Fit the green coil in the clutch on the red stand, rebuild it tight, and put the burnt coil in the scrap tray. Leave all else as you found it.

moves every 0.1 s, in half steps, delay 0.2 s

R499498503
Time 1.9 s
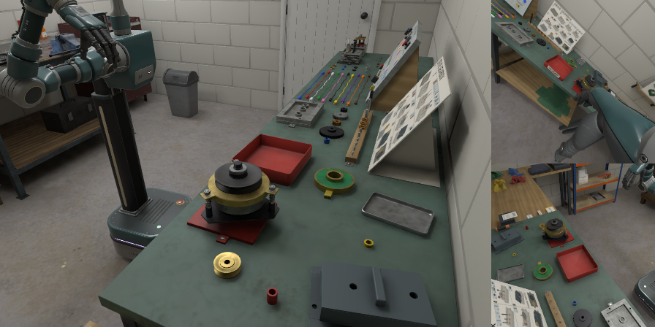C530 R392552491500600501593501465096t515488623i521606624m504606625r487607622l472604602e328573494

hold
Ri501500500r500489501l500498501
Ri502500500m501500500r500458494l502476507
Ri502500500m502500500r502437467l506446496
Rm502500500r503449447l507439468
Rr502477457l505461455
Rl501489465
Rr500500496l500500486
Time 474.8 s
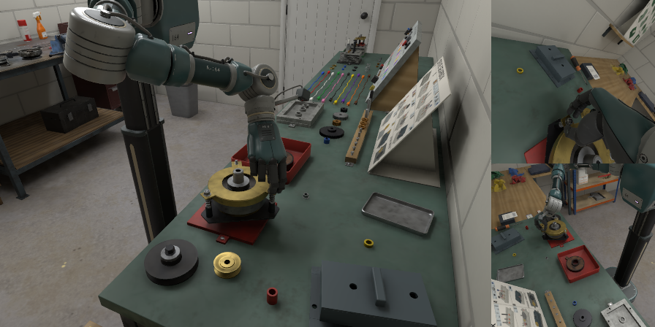C530 R510604402499600500527500404021t515529624i524565626m506565625r490541564l478540557e437526390

R497498504501380497500l501499502e414476498
R499498503502398499500l501500501
R502496499501422497500l501500501
R500498500502438499500
R498500501502444499500
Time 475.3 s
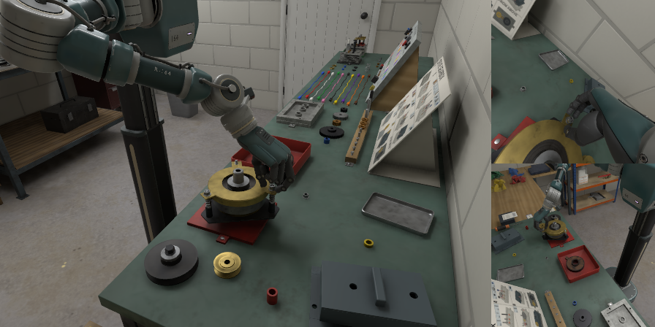C530 R509604402499600500595501469021t515529624i524565626m506565625r490541566l479539559e415520388

R498498501499444498500
R500498500499446498500
R501498502499448498500
R502498504500450500500
R500498504500450500500
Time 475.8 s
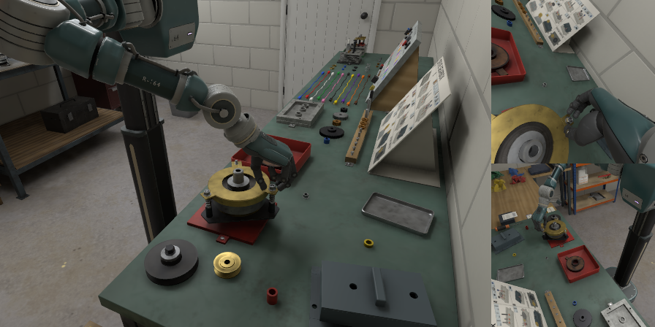C530 R509604401499600500599501517021t515529624i524565626m506565625r490541566l479539560e414517388

R498498505500446500500
R497500504500432500500
R498498505500416500500e537540502
R500498504500402500500
R500500504500388500500
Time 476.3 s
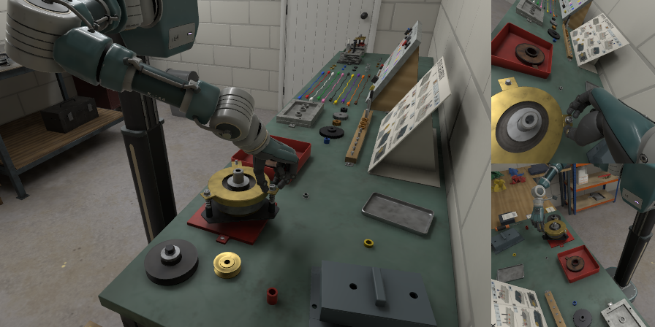C530 R509604401499600500578501562021t515529624i524565626m506565625r490541566l479539560e418520388

R502498504500378500500e610520515
R502500504500372500500
R501498502500370500500e616506532
R499498503498370501500
R498496501497370499500e595494536
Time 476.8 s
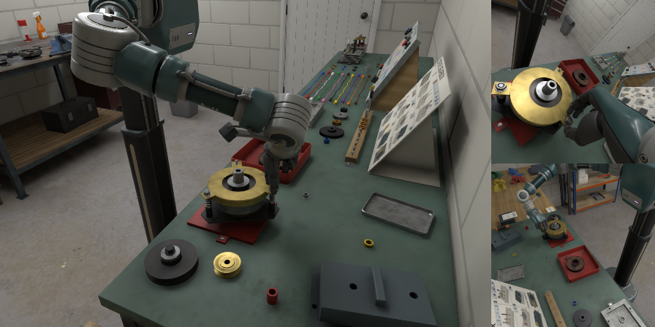C530 R510604402500600500490499600021t515529624i524565626m506565625r490541566l479539560e439527391

R496500502496370500500
R498498501496382502500t500504500i500495500m500496500
R498498501496408502500i500494500m500495500e536488518
R500498500498440501500t500504500i500494500m500495500
R497500499497472499500t500504500i500494500m500495500
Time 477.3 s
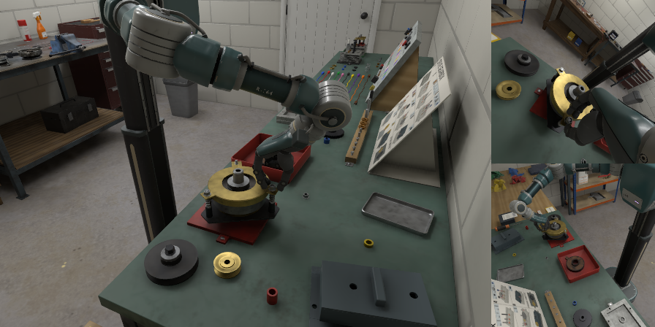C530 R510604402500600501408499540017t515531624i524562626m506563625r490541566l479539560e459527398

R498502501t500504500i500494500m500495500
Rt500504500i500499499m500495500
Rt500502499i499498499m500499499
Rt501507498i498495498m500497498r500500499l500500499
Rt501512496i498492498m500494497r500500497l500500497
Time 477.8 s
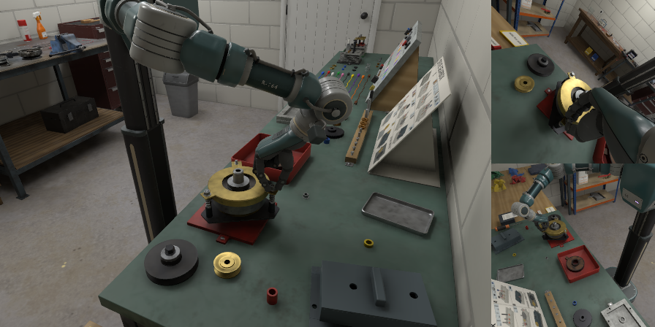C530 R510604402500600500403500523007t515535625i524557626m506557626r490541566l479539560e461525399

R499500503t501513495i498492497m500493496
R499500503500516500500t501511496m500493497r500500497l501500497
R499500503500538500500t501508497i499494498m500494497r500500497l501501498
R499500503500572500500t501508498l501501498e483508493
R499500503500602500500r500500497l500500498
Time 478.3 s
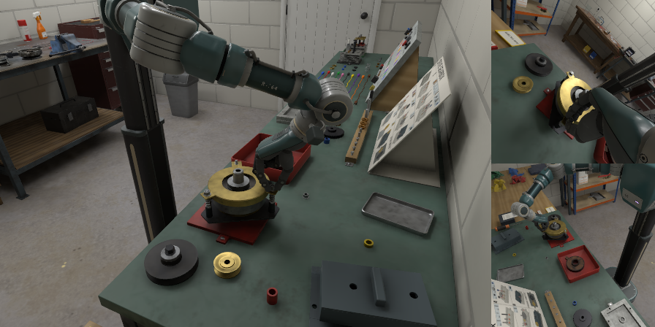C530 R510604402500600500404500529005t515536624i523555625m506557625r490540562l479540556e461525399

R499498503500622500500t502510497l500500498
R499500503500628500500t503511497i498494498m499493498r500501497l500500498e422510469
R499500503500628500500t503513496i498493498m499493497l500500498
R497500504500628500500r499501498l500501498e396494469
R497500504499628498500i498491497m500493497r499501498
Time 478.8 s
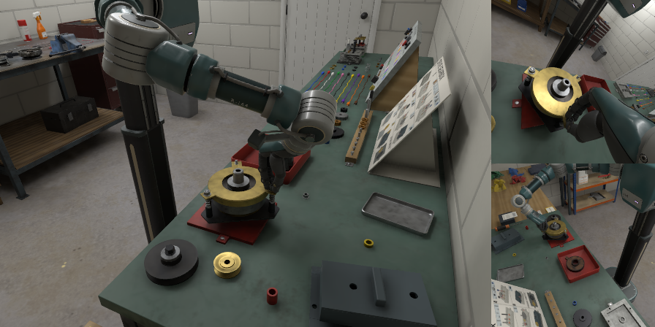C530 R510604402499600500466500594004t514537624i524555626m506557625r491541558l479540553e450528394

R499500503499628498500i498492497
R500500504499616498500e401482488
R500500504500602500500
R499500503500590500500e443470497
R499500503499578498500
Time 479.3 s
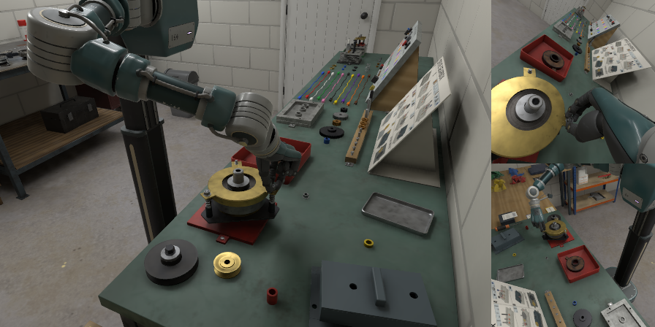C530 R509605402499600500565501576004t514536624i524554626m506556625r490542556l478541551e424525388

R499500503499564498500
R499500503500556500500
R500500504500554500500t503512496i498494498m499494497r500501499l500501500
R500500504500554500500t503509497i499495498m499495498e496490500
R500500504502554499500
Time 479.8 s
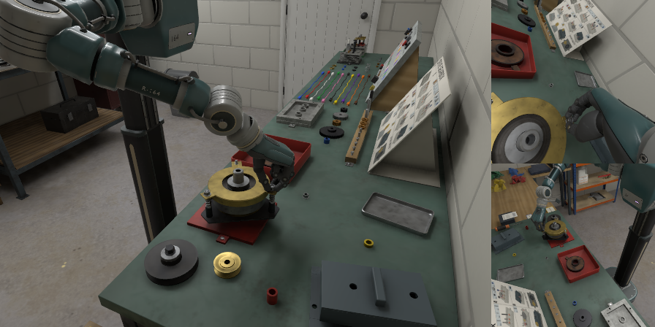C530 R509605402499600500597501526004t514536624i524554626m506556625r490542556l478541551e414520388

R500500504500556500500t503511496r500501500
R500500504500558500500t504511497
R500500504500560500500t504512496i498495498m500495497
R500500504500570500500t504513496i498494498m500494497
R500500504500588500500t504514496e544512499
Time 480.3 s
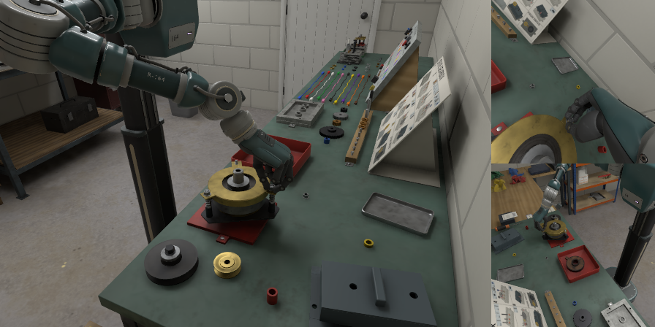C530 R510605402500600500598500478004t514536624i525554625m505556625r490543556l478542551e413520388

R502500504500604500500
R502500504501618502500
R502500504501626502500i498493497e608524512
R501500502499630503500
R501500502499630503500
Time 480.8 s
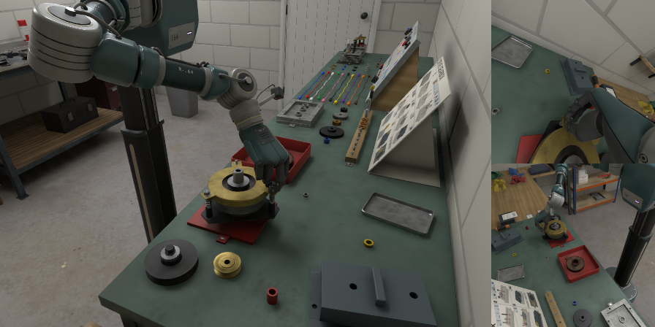C530 R510604402500600501550500413004t515537624i524554626m505556625r490543556l478542551e425524388

R501500502499630503500e595532531
R502500504501622502500t502509497i499496499m500496498
R500500504501596502500t501502500i500499500m500499500
R500498504501562502500t500499500i500501500m500501500
R499498503501530502500t501498500i500502500m500501500
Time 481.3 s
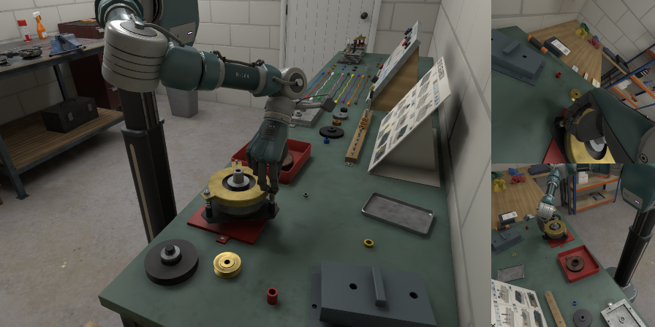C530 R510604402500600500448500415004t514536624i525554625m505556625r490543556l478542551e449531394

Rt501498500i500502500m500502500
R497496504500500500500t501497500i500503500m500502500
R497494504500492500500t500494500i500509500m500507500r500499502l500499501e498488496
R497496504500476500500t500495500i499511500m501507500r500500504l501498505
R499496503500452500500i499507500m501505500r500499504l500499503
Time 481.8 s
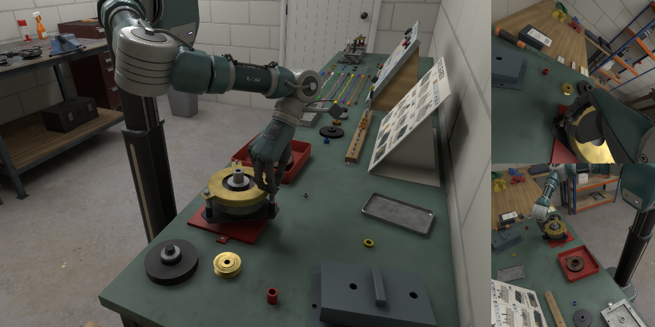C530 R510604402500600500433500426011t515533624i525557626m505559626r490543556l478542551e453534396

R499498503500418500500i499502500m501501500r500497504l501498505
R497498504500390500500i500499500r500497504l500499504e433472473
R495498504500374500500r500499504
R497498504500372500500r500501503e400470473
R499498503499372498500r500500502l501500501
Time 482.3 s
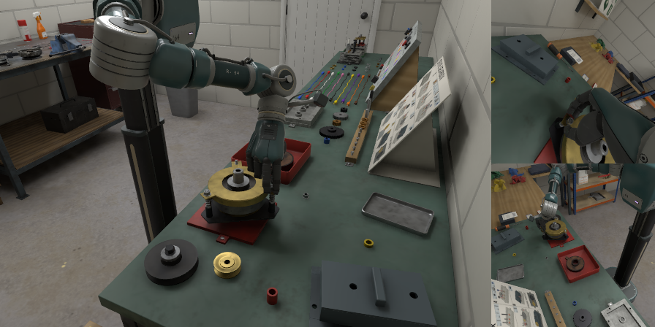C530 R510604402500600500489500401022t514528624i524565626m506565625r490540563l478539558e445529392

R499498503499374498500r500500502
R498498501499380498500e401474493
R498498501502388499500l500500501
R501498502502408499500
R500498500501428497500e471482501
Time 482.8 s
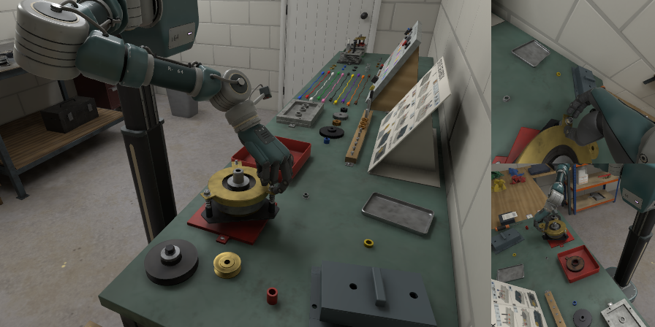C530 R509604402499600499582501443022t514528624i524565626m507565625r490540566l479539559e420523388

R500498500501440497500
R500498500502444499500
R498500501500444500500
R498498501500446500500
R501498502499446498500e505508497
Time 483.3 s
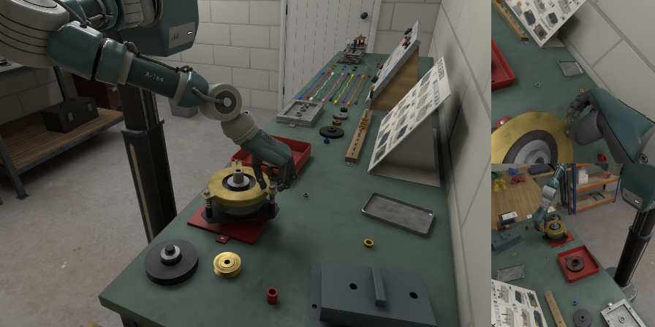C530 R509604402499600500600501499022t514528624i524565626m507565625r490540566l479539560e413518388

R500498504499448498500
R498500505500446500500
R498498505500440500500
R500498504500426500500
R500498504500414500500
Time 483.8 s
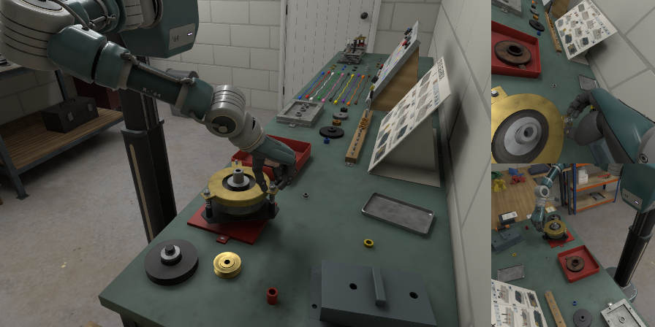C530 R509604401499600500590501544022t514528624i524565626m507565625r490540566l479539560e415519388

R502498504500398500500
R500500504500384500500
R500498504500374500500
R500498504500372500500e620514526
R499498503500372500500
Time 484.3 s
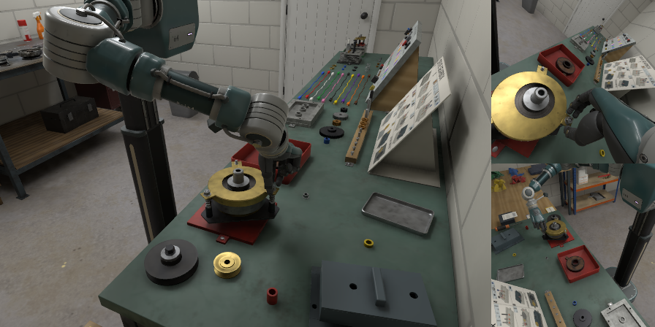C530 R510604402499600500527500596022t514528624i524565626m507565625r490540566l479539560e430525389

R499498503498370501500e605498538
R499500503498370501500
R498498501496370500500t501501500i500499500m500499500e574486533
R498500501496390502500t501505500i500494500m500495500
R497496499496418500500m500495500
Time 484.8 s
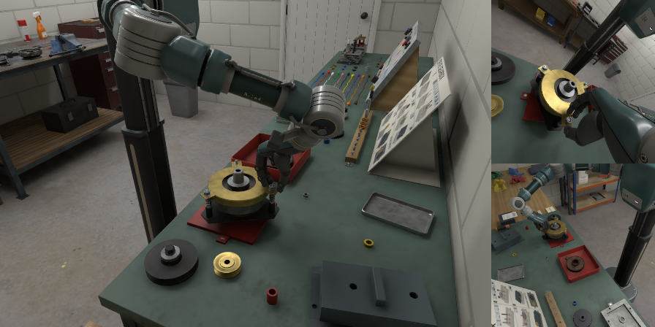C530 R510604402500600501426499568022t514528624i524565626m507565625r490540566l479539560e455526396

R497502499498452501500t500505500i500494500m500495500
R498504501498478501500t500505500i500494500m500494500
Rt500505500i500494500m500495500
Rt500500499i499499500m500494500
R499502503499500498500t500504498i499496498m500498498
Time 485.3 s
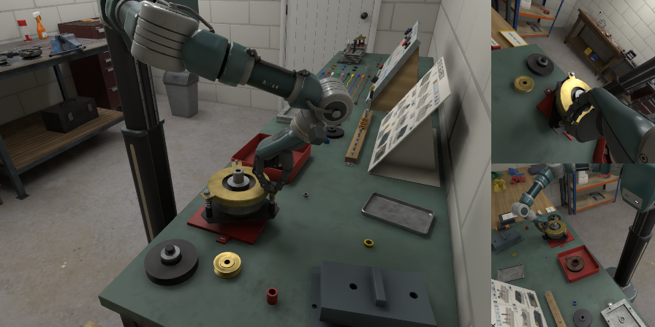C530 R510604402499600500403499523008t515534625i524558626m507557626r490540566l479539560e462525399

Rt501510496i498494497m499496497r500500498l500500498
Rt501516495i498491497m499494496r500500497l501500497
R501500502500506500500
R501500502500522500500t502514496r500500497l501501497
R499500503500546500500r500500497
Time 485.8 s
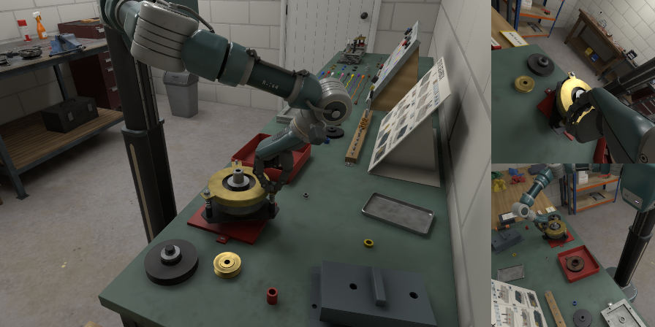C530 R510604402499600500403499522006t515536624i524556626m506556625r490540564l479539558e462525399

R499500503499582498500m500492496l500500498e479510488
R497500504499612498500r500500497l500500498
R497500504499626498500
R499500503500630500500m500493496r500501497l500501498e417506467
R499500503500630500500
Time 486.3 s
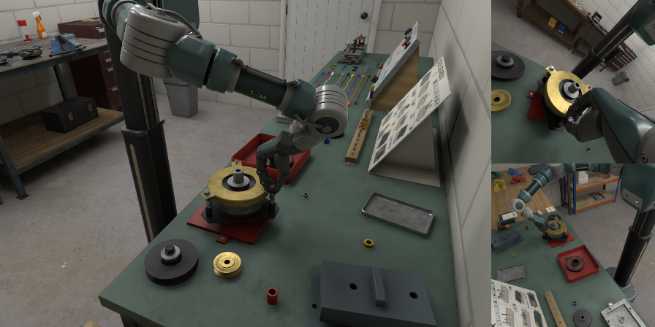C530 R510604402499600500434500575005t514536624i524556626m506557625r490540560l479540554e457526397

R499500503499630498500r500501498l500501498e393492468
R499500503499630498500
R499500503499628498500
R499500503500614500500t504513496i498494498r499501499e406482490
R499500503499598498500
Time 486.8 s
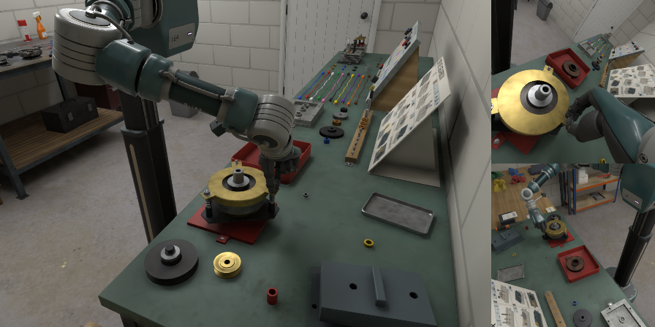C530 R509605402499600500537501593005t513536624i524555626m507557625r490541557l478541552e433526389

R501500502500586500500e450470498
R501500502499572498500
R501500502500560500500t506514495r500501499
R501500502500554500500
R499500503500552500500
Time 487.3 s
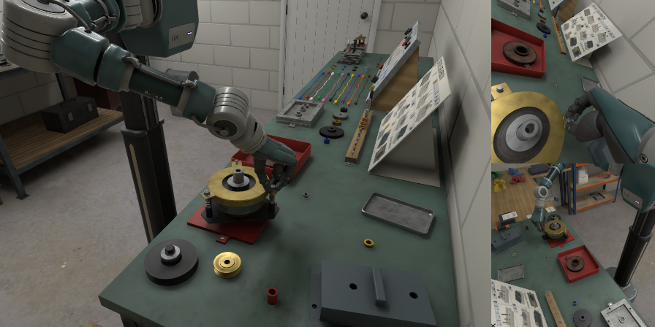C530 R509605402499600500591501541005t513536624i524555625m507557625r490542556l478541551e416520388

R499500503500552500500e495488498
R499500503500554500500
R500500504500556500500
R499500503500556500500
R499500503500558500500
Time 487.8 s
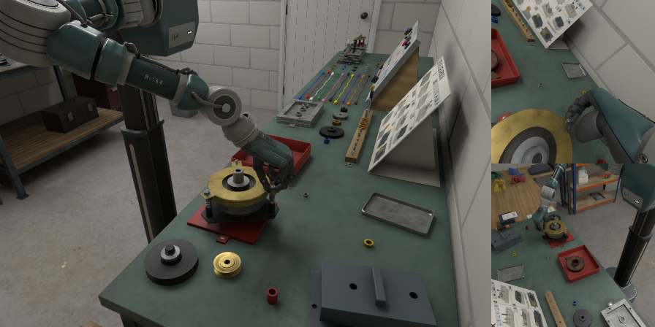C530 R509605402499600500600501497005t514536624i524555625m507558625r490543556l478541551e414517388

R499500503498570501500
R499500503501588502500e544512499
R501500502501604502500
R501500502500618500500t506514496m499491496
R499500503500626500500m499490496e609522513
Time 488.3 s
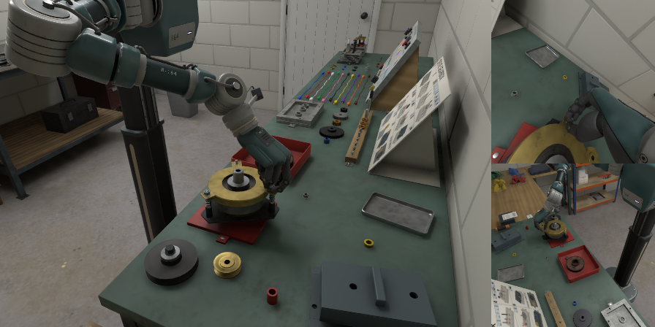C530 R510605402500600500580500440005t514536624i524555626m507558626r490543556l478541551e417521388

R499500503500630500500
R502500504501630502500
R502500504501630502500e595528529
R502500504501620502500t501510497i499496498m499495497
R502500504501594502500t500502500i500499500m500499500
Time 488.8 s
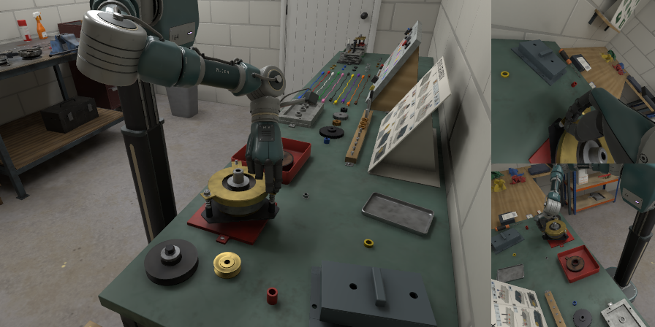C530 R510604402500600500485500401006t517535625i524555626m507557626r490543556l478541551e442527391

R500500504503562501500t500499500i500501500m500501500
R499500503502532499500t501498500i500502500
R499498503502510499500t501498500i500502500m500502500
Rt501497500i500503500m500503500
R500496504500492500500t500494500i500509500m500507500r500499502l500499502
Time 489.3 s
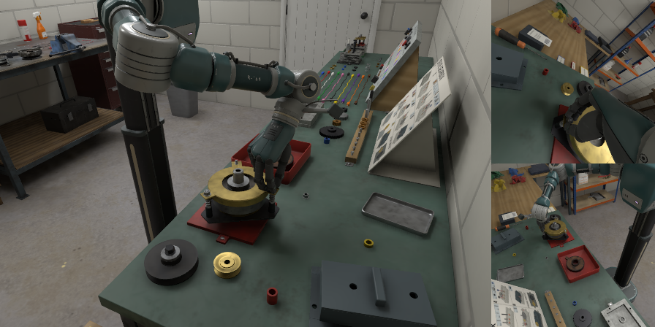C530 R510604402500600499432499427009t516533625i524557626m506558626r490543556l478541551e453532396

R500496504500476500500t499496499r500497503l500499504
R499496503500452500500i500505500r500498506l500499503e479480488
R496496502500416500500t499500500r500499504l501499505
R496496502500388500500i500499500
R497498504500374500500r500500502l501499504e412470470
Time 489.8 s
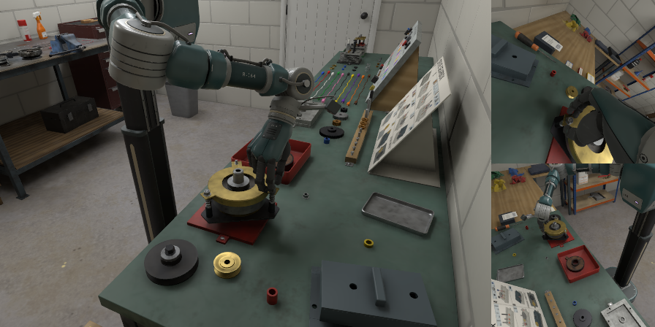C530 R510604402500600500450500413022t516529624i524566626m506565626r490540560l478540555e452530395

R497498504499372498500r500500502l500500502
R497498504499372498500r500500502
R497500504500374500500r500500502l500500501e388478486
R498498501502378499500r500500502
R501498502502384499500r500500502e420472497
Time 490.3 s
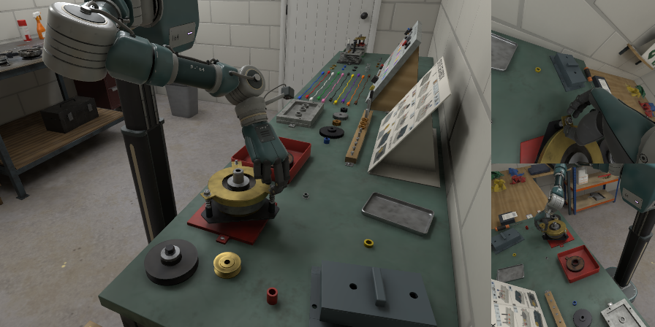C530 R510604402499600500553500415021t515529625i524565626m506565626r490540564l478539559e430524389

R500498500501406497500
R501496502501428497500
R498498501502442499500
R500498500502444499500
R500500500499446498500
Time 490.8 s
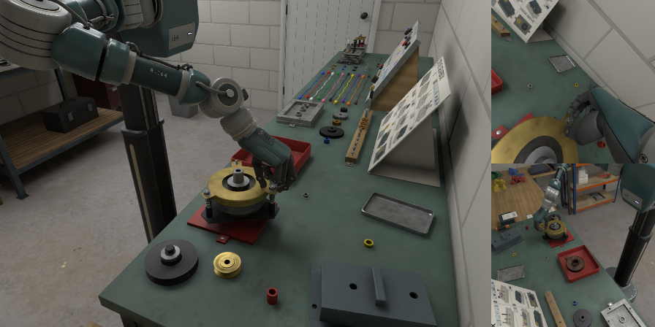C530 R509604402499600500598501482021t515529625i524565626m506565626r490540566l478539560e414519388

R501498502499448498500
R499498503499450498500
R499498503500450500500
R498500505500448500500
R500498504500442500500
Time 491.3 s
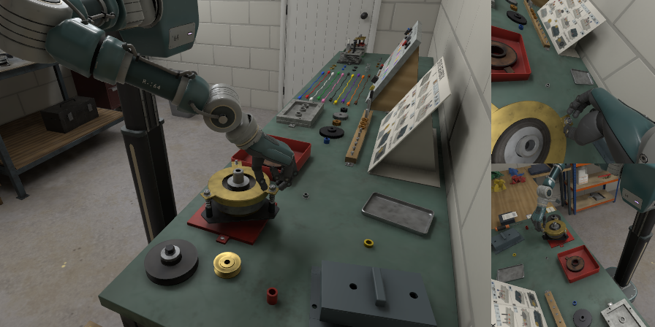C530 R510604401500600500596500527021t515529625i524565626m506565626r490540566l478539560e415516388

R500498504500428500500
R500498504500416500500e541540502
R500498504500400500500
R499500503500386500500
R502498504500376500500e609520518
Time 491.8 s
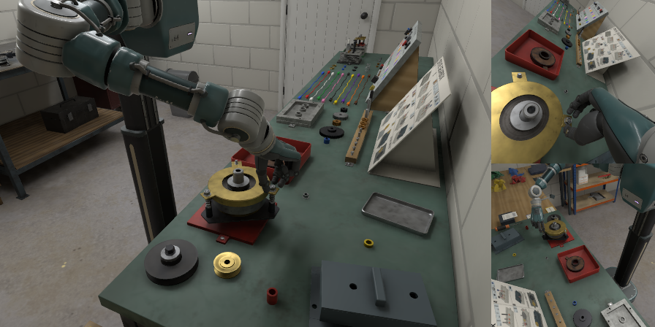C530 R510604402499600500565501576021t515529625i524565626m506565626r490540566l478539560e421522388

R500500504500372500500
R500498504500370500500e616508532
R499500503498370501500
R498496501497370499500e593494535
R496498502496370502500
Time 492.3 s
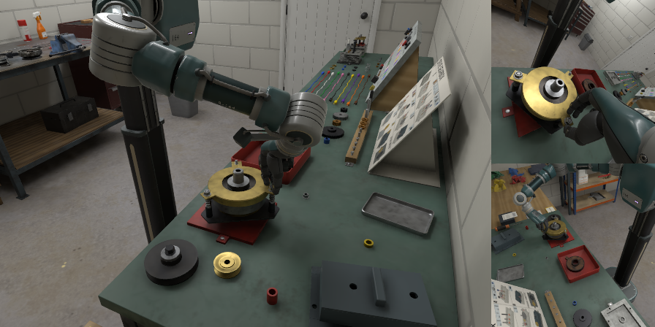C530 R510604402500600501465499593021t515529625i524565626m506565626r490540566l478539560e445528392

R498496501496386502500e555482526
R498498501496414502500
R499500498497448499500t500506500i500494500m500494500
R498506501497476499500
Rt500506500i500493500m500494500
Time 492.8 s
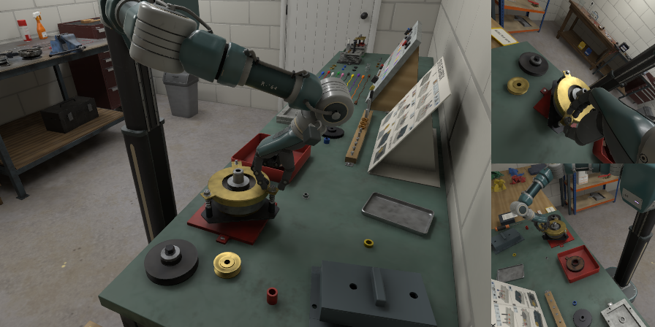C530 R510604402499600500404499528021t515529625i524564626m506565626r490540566l478539560e461525399

R499502503t500505500i500493500m500494500
Rt500501500i500493500m500494500
Ri499498499m500494499
Rt500505498i499495498m500498498
R501502502500504500500t500511497i498493498m500496498r500500499l501500499
